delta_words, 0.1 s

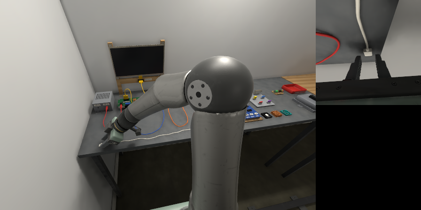R -250 512 344, -70 70 -13, 19 2 -98, 30. Base. Head -10 40. Camera 540, 0 64 77, 100 0 0

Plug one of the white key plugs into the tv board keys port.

R left 3 down 11 near 1 B500500500
